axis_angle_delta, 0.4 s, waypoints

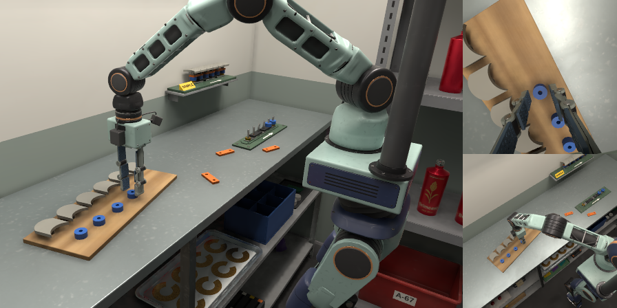R 520 295 48, 0 0 -100, -100 0 0, 38. Base. Camera -156 963 531, 46 -80 -38, -86 -51 6

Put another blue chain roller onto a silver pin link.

position: 0.0 0.0 -1.0; rotation: 0.34 0.81 0.49 0.2
base: 0.0 0.0 0.0
